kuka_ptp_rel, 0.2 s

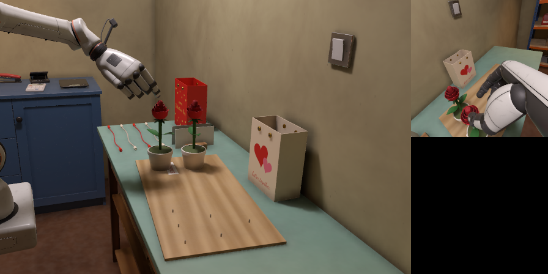R joints -32 -13 117 146 -73 -17, 585 117 299, 64 19 -74, 26 -97 -2, 23, tips 21 35 176, 22 98 177, 9 62 104, -14 57 94, -30 56 84. Torso joints 357. Camera 193 -1156 611, 40 85 -33, 91 -42 4

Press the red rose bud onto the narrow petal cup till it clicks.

PTP_REL {A1 -1.07, A2 -4.48, A3 -0.15, A4 3.25, A5 -4.48, A6 -1.86}
GRIP(25.9)
SET_middle({middle_x -0.2, middle_y -0.2, middle_z 1.2})
SET_little({little_x -0.5, little_y -1.0, little_z 0.7})
